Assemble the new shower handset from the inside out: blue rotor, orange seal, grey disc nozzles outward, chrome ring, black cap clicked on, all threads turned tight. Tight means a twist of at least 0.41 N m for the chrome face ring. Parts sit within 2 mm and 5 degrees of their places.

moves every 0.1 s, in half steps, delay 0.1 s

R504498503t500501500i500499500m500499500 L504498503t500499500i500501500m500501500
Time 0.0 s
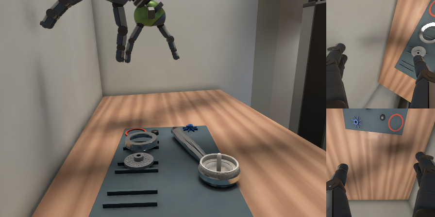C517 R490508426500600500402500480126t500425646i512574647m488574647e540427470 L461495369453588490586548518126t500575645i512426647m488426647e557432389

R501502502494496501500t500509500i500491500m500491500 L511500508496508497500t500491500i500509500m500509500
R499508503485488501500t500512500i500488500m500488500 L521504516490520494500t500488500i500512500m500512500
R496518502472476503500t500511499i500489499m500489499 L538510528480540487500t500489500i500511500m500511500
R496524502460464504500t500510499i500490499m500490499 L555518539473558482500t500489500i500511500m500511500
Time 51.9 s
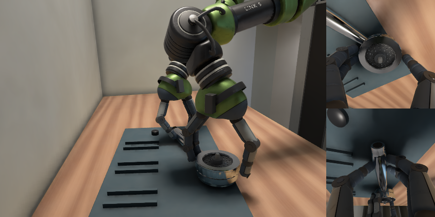C517 R508555386510596472594500534020t500480644i512517646m488517646e563454466 L523552345499600500584501445085t500552646i512449647m488450647e583464386

L503496501502358499500
L503496501502358499500
L503496501502358499500
L503496501500358500500
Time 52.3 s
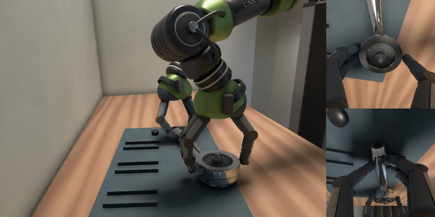C517 R508555386510596472594500534020t500480644i512517646m488517646e563454466 L523552344499600500597501522085t500552646i512449647m488450647e575458378

L504496503500356500500
L504496503502356499500
L504496503502356499500
L504498503503358501500
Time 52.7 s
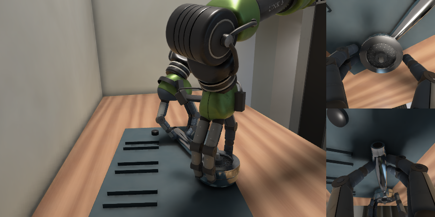C517 R508555386510596472594500534020t500480644i512517646m488517646e563454466 L523551344500600499551501586085t500552646i512449647m488450647e579459375

L504498503501358502500
L504498503501358502500
L502496504501358502500
L503496505501356502500
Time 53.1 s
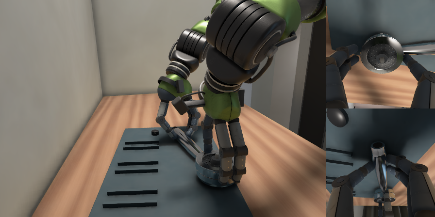C517 R508555386510596472594500534020t500480644i512517646m488517646e563454466 L523552344500600499473501596085t500552646i512449647m488450647e591465379

L503496505501356502500
L504498504501356502500
L502498504498358501500
L502498504499366503500
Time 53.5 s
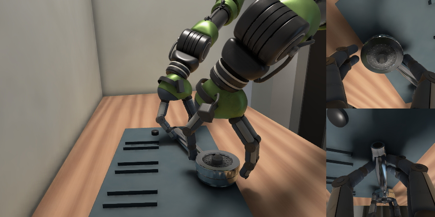C517 R508555386510596472594500534020t500480644i512517646m488517646e563454466 L523551344501600500411501546086t500552646i512449647m488450647e603470389

L499496503497376504500
L499496503497396504500
L496496502497432504500
L497498504499464503500
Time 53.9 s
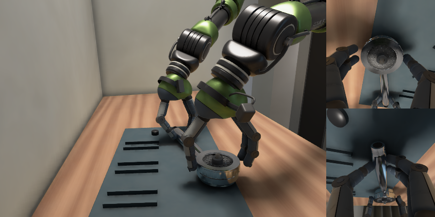C517 R508555386510596472594500534020t500480644i512517646m488517646e563454466 L523551344501600500403501476086t500552646i512449647m488450647e609472395

hold
Lt500496500i500505500m500505500
hold
Lt500496500i500505500m500505500
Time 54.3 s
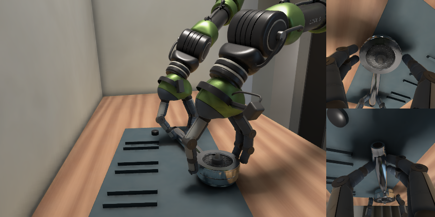C517 R508555386510596472594500534020t500480644i512517646m488517646e563454466 L523551344500600500408500461084t500551646i512450647m488451647e610472396

Lt500496500i500505500m500505500
Lt500501500i500505500m500500499
Lt500500499i500501500m500501500
Lt500493500i500504500m500505500
Lt500485499i500509500m500510500
Ri500478490m500481492 Lt500483499i500512499m500512499
Lm500513499
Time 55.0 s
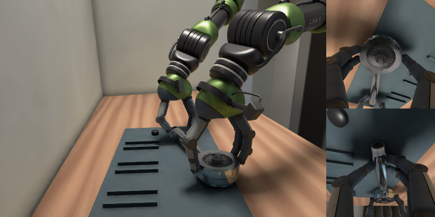C517 R508555386510596472594500534020t500481644i512517646m488517646e563454466 L523551344500600500408500461075t500547645i512456647m488455646e610472396

Lt500483499i500514499m500515499
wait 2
L503498501500534500500
L503498501500568500500
L503498501500602500500
L501498502500622500500
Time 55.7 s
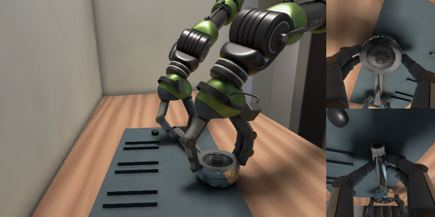C517 R508555386510596472594500534020t500480644i512517646m488517646e563454466 L523551345501600500403501475074t500547645i512456647m488455646e609472395

L501496502501636502500
L498496501501642502500
L498496501501644502500
L498496501501644502500
